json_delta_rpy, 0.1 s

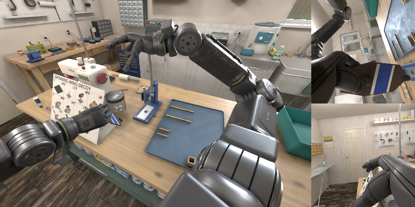R 441 -257 1358, 32 78 -54, 92 -11 38, 81, tips 12 -10 103, 20 88 105, 6 88 105, -9 34 56, -18 33 50. L 461 -175 1167, 61 -64 -46, 62 75 -22, 0, tips 15 -36 103, 18 -47 106, 3 -43 104, -10 -39 102, -23 -42 92. Base. Head -47 39. Camera 112 -65 1482, 53 -57 -63, -73 -68 0

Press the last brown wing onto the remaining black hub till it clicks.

{}
